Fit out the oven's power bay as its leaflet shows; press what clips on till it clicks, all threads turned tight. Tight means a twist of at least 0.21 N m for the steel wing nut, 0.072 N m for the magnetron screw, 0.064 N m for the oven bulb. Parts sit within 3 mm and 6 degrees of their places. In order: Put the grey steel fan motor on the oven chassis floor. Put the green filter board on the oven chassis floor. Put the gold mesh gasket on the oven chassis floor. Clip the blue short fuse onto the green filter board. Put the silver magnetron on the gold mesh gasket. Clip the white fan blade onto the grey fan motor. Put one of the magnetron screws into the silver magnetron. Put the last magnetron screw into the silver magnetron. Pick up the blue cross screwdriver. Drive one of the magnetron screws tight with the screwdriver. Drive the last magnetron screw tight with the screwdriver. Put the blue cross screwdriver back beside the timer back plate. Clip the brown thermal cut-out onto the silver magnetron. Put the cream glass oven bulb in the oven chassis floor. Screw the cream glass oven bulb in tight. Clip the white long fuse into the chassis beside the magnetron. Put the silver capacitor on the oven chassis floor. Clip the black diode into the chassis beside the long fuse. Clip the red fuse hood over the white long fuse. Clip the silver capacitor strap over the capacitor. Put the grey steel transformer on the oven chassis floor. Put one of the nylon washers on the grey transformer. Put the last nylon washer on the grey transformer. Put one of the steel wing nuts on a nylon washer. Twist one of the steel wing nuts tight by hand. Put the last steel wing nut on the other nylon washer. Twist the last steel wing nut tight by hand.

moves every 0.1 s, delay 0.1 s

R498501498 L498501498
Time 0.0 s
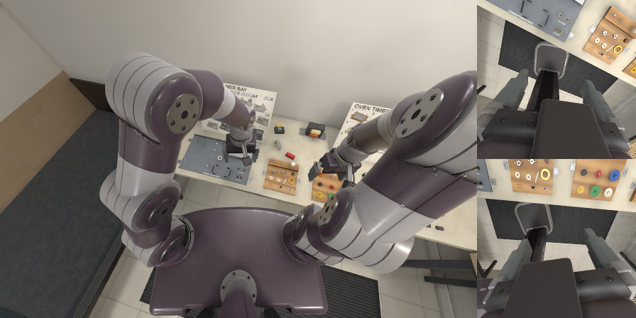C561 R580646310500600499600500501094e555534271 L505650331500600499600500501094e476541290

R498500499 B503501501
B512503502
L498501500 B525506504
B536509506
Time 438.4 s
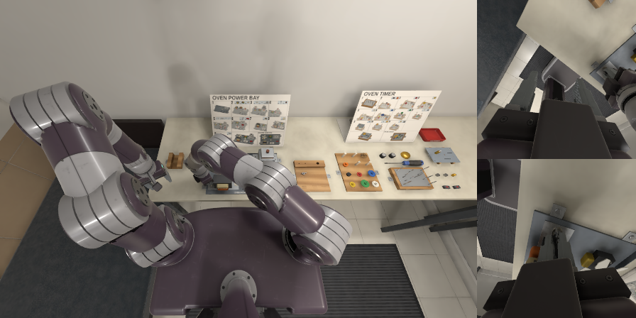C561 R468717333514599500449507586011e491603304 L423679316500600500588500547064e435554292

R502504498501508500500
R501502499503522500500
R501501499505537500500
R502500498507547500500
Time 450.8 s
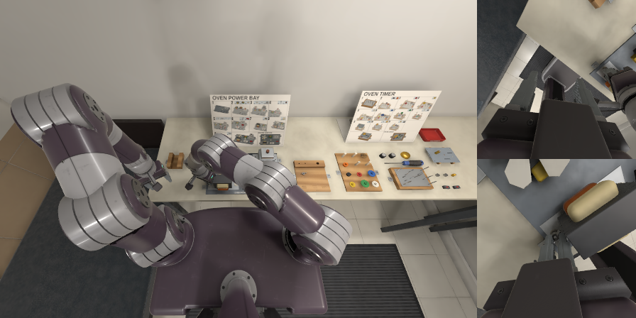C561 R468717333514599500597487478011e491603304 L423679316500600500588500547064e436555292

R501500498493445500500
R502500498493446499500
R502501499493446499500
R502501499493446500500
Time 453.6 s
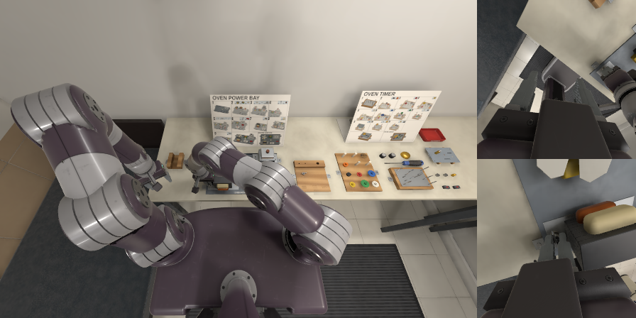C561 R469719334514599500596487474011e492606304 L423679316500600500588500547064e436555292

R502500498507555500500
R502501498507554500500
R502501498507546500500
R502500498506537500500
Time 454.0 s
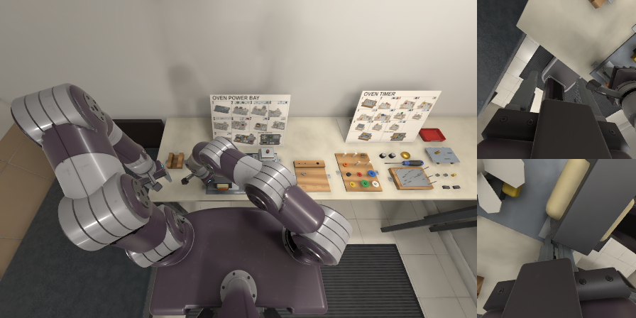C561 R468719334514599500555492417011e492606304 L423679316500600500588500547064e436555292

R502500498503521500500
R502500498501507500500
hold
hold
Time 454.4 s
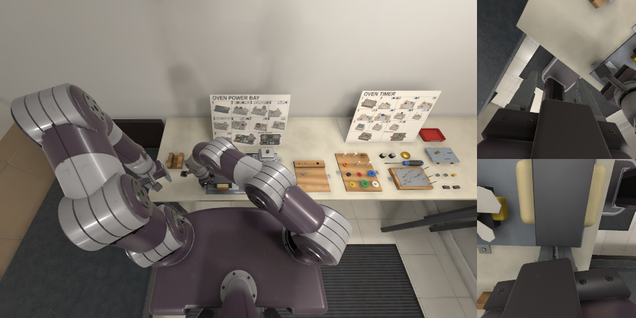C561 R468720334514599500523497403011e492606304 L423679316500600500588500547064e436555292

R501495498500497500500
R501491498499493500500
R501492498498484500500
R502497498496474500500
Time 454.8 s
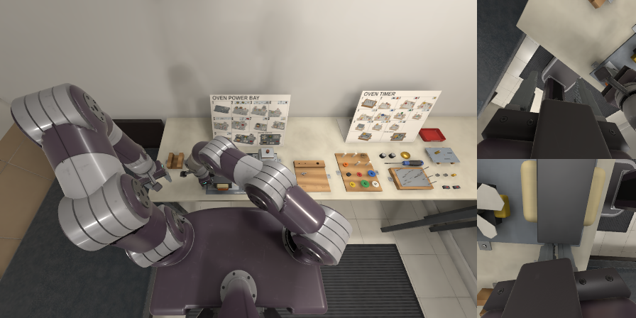C561 R468718334514599500528497404011e492604304 L423679316500600500588500547064e436555292

R501499499495461500500
R501500499494451500500
R501500498493447500500
R502500498493446500500e500508509 Le499506509
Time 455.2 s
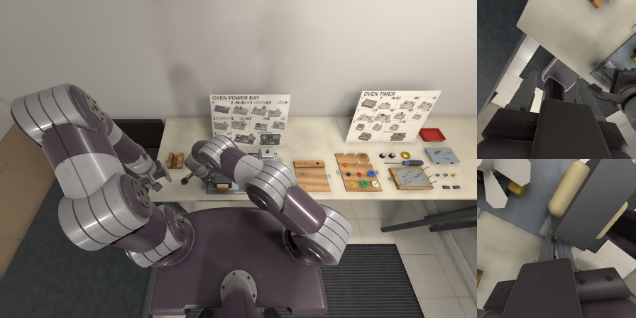C561 R468717334514599501574490433011e492603304 L423679316500600500588500547064e436555292

R502500498493446500500
R502501498493446500500
R501501499492445500500
R502501499492445499500
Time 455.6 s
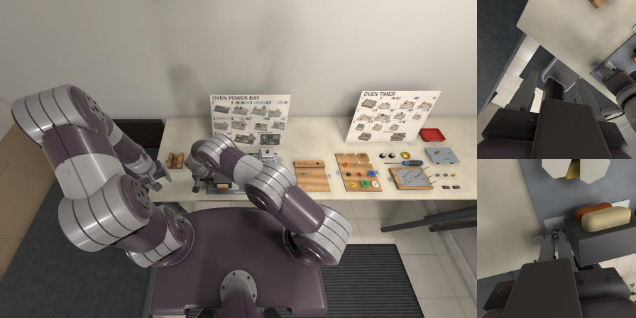C561 R468717333514599501599486510011e491603304 L423679316500600500588500547064e436555292

R502500498493446500500
R501500498493446500500
R502500498493446500500
R502501498493446500500
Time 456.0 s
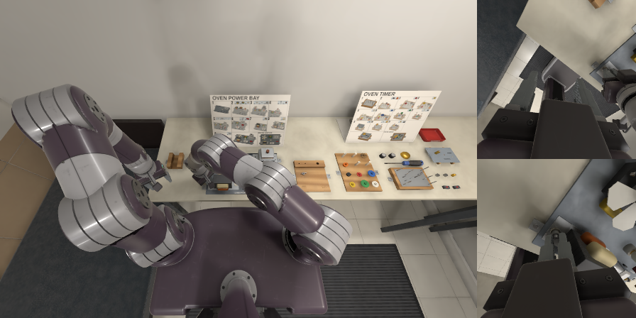C561 R468717334514599500559492580011e491603304 L423679316500600500588500547064e436555292

R501500499493446500500
R501500498493447500500
R501500498494453500500
R502501498495463500500
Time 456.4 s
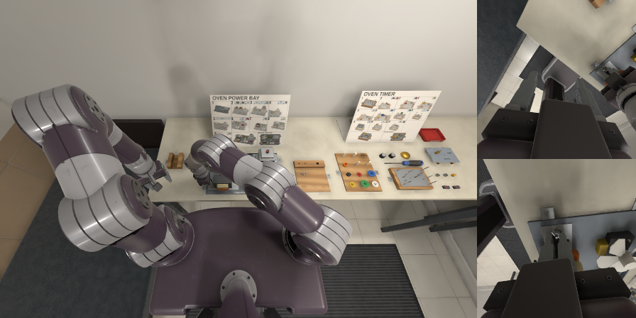C561 R468717333514599500474504596011e491603304 L423679316500600500588500547064e436555292

R502502499498479500500
R502504499
R502506498
R501506498500503500500
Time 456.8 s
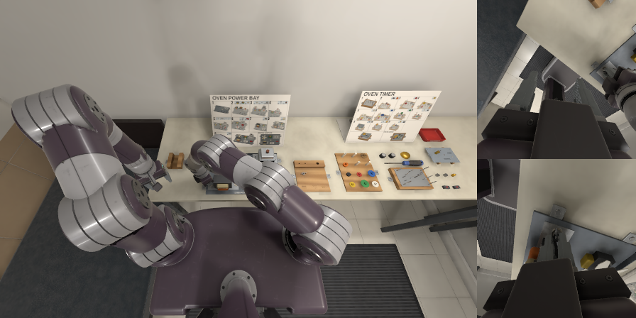C561 R468718334514599501449507586011e491604305 L423679316500600500588500547064e436555292

R501503498502515500500
R502501498504530500500
R502500498506542500500
R502500499507550500500
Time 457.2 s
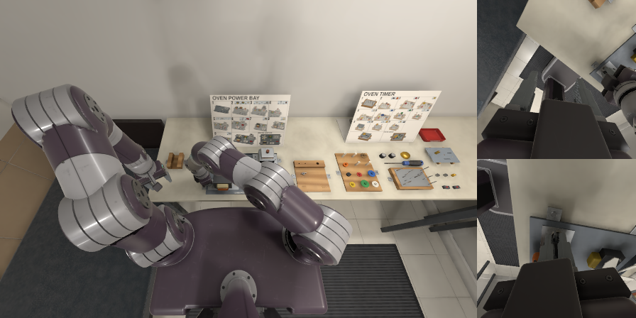C561 R468720333514599500470504595011e491606305 L423679316500600500588500547064e436555292

R502500498508553500500
R502500498508555500500
R502500498508555500500
R502500498507555500500
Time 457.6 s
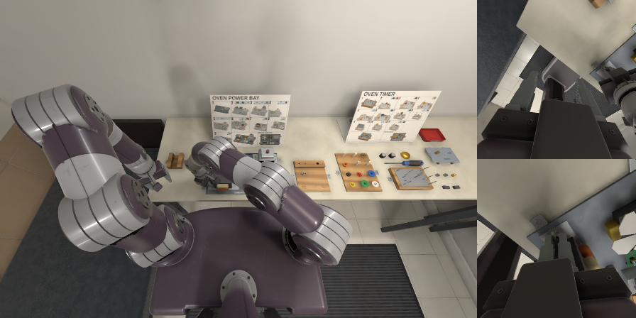C561 R468720334514599500546493589011e491606304 L423679316500600500588500547064e436555292

R501500498507554500500
R501500499508554500500
R502500499508554500500
R502500498508554501500
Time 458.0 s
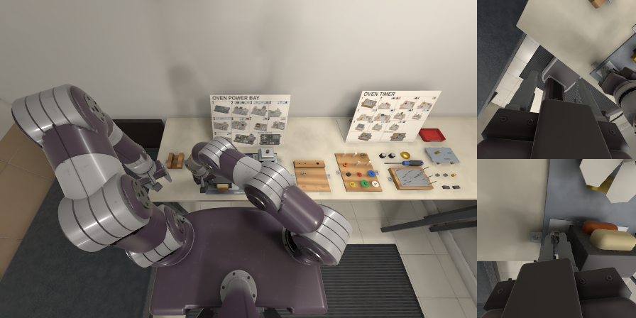C561 R468720334515599500598486516011e491606304 L423679316500600500588500547064e436555292

R502500498508555501500
R502500498508555500500
R502501498507554500500
R502501498507552500500
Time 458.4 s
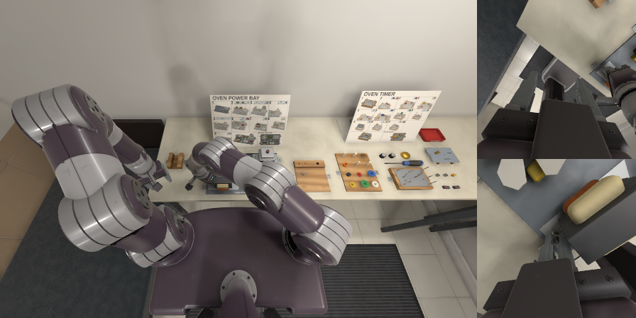C561 R468720334514599500583488446011e492606304 L423679316500600500588500547064e436555292

R502500498507546500500
R502500498505537500500
R502500498503521500500
R502500498501507500500
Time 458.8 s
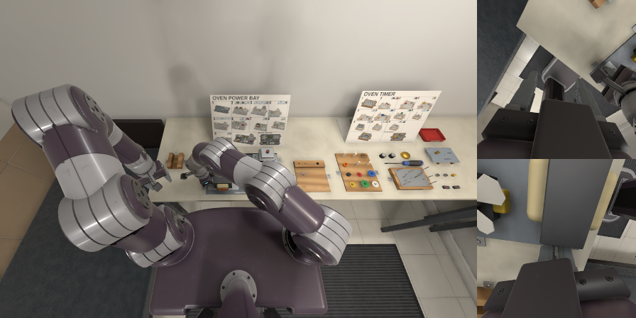C561 R468720334514599500530496405011e492606304 L423679316500600500588500547064e436555292

hold
hold
R502495498500497500500
R501491498500493500500
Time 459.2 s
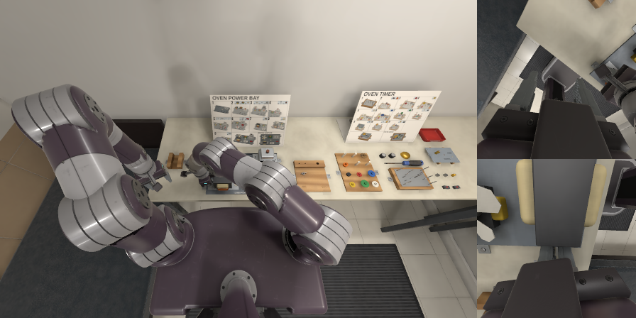C561 R468720334514599500524497403011e492606304 L423679316500600500588500547064e436555292

R501492498498484500500
R501497498496474500500
R501499499495462500500
R502500499494451500500
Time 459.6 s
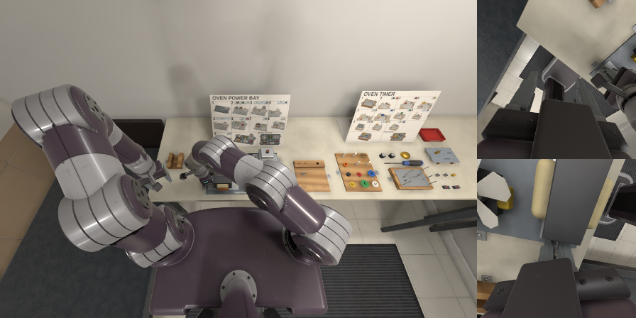C561 R468717334514599500552493415011e492604304 L423679316500600500588500547064e436555292

R502500499493446500500
R501500498493446500500
R501500498493446500500
R501501498493446500500
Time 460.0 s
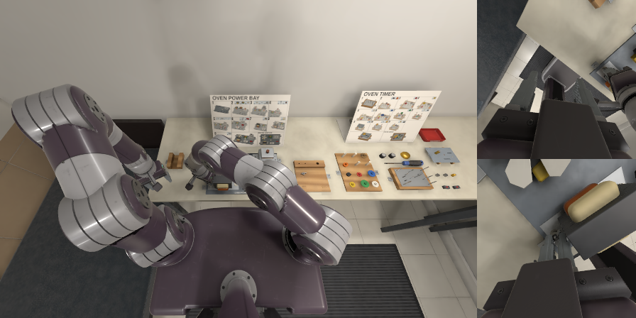C561 R468717333514599500597487479011e492603304 L423679316500600500588500547064e436555292

R502501499493446500500
R502500499492445500500
R502500498492445499500
R502501498493446500500
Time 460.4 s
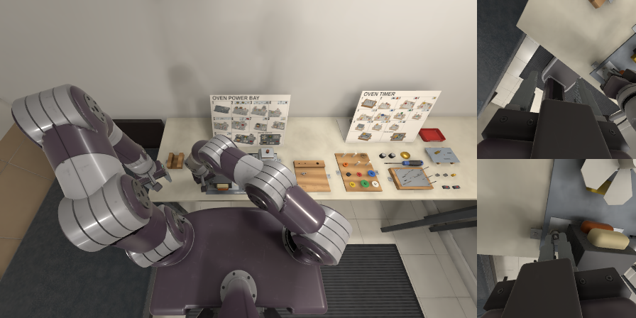C561 R468717334514599500586488550011e492604304 L423679316500600500588500547064e436555292

R501501498493446500500
R501500498493446500500
R502500498493446500500
R502500499493447500500
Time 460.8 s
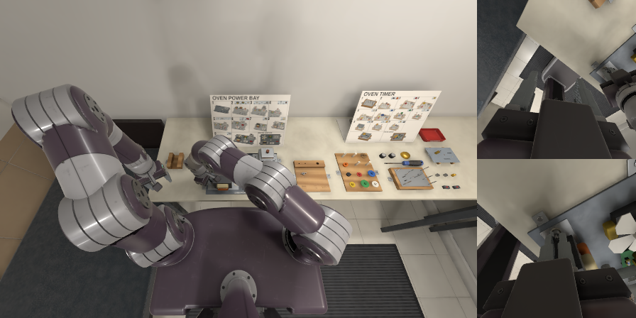C561 R468717333514599500522497598011e492604304 L423679316500600500588500547064e436555292

R501500499494453500500
R501500498495463500500
R502502498497479500500
R502505498
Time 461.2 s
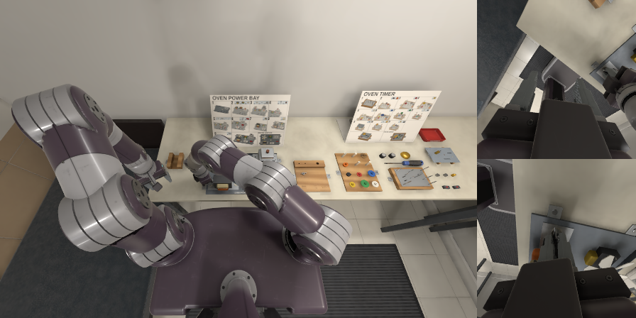C561 R468717334514599500454507589011e491604304 L423679316500600500588500547064e436555292

R502506498
R502505498501502500500
R501503499503513500500
R501501498504526501500
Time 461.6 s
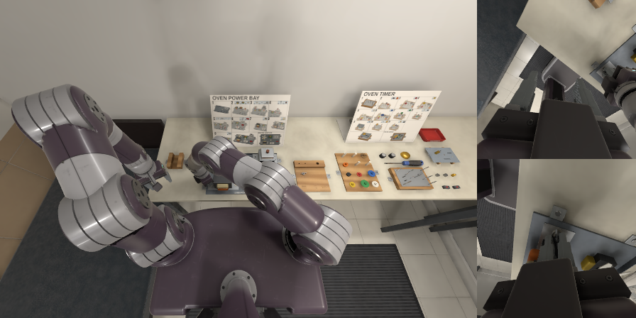C561 R468719334515599500450507586011e491606304 L423679316500600500588500547064e436555292

R502500498505537501500
R502500499506543500500
R502500498506540499500
R502500498505533500500
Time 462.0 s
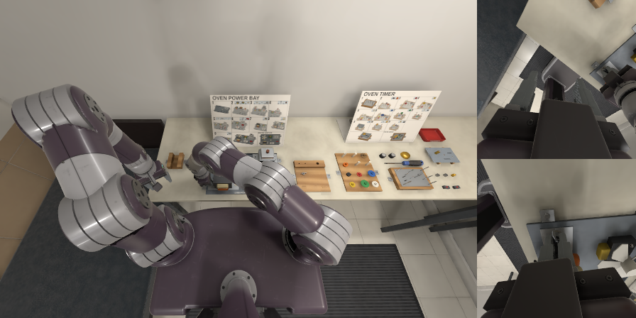C561 R468720334514599500499500600011e492606304 L423679316500600500588500547064e436555292

R501500498503526500500
R501500498503521500500
R501500498503523500500
R502500498504526500500
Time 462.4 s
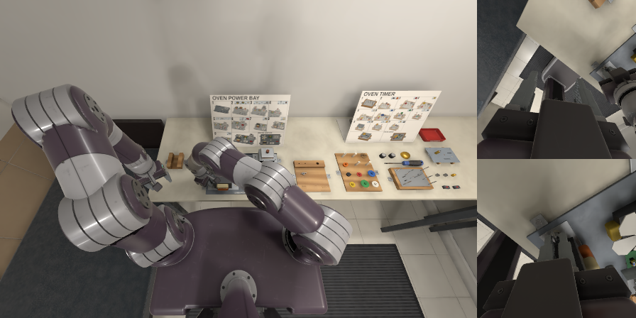C561 R468720334514599500539494592012e491606304 L423679316500600500588500547064e436555292

R502500498504528500500
R502500498504528500500
R501500498503524501500
R502500498503519501500
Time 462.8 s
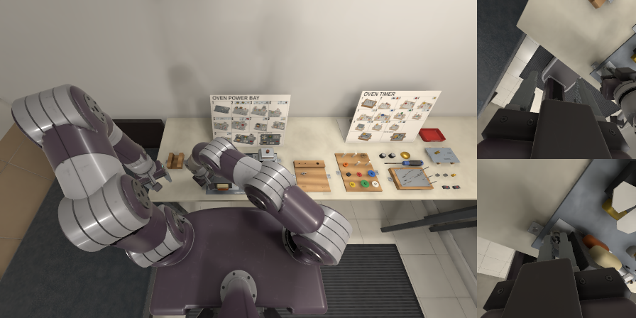C561 R468720334515599500571489569014e492606304 L423679316500600500588500547064e436555292

R502500498502512500500
hold
hold
R502500498498482500500
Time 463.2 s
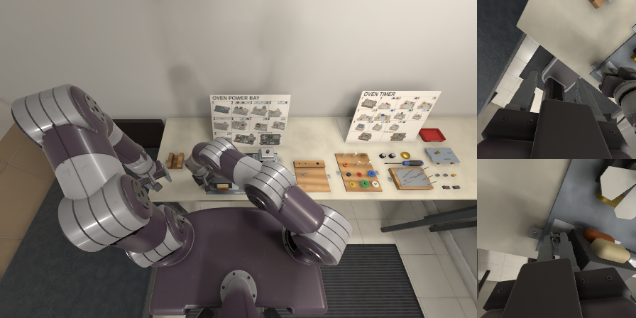C561 R468720334514599500582488556014e492606304 L423679316500600500588500547064e436555292

R502500498495466500500
R502500498497475500500
R502500499499491500500
hold
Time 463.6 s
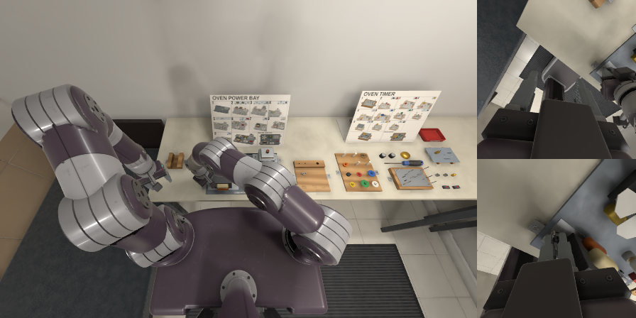C561 R468720334514599500560491580011e492606304 L423679316500600500588500547064e436555292

hold
R501496498
R500491498500500501500
R497485498
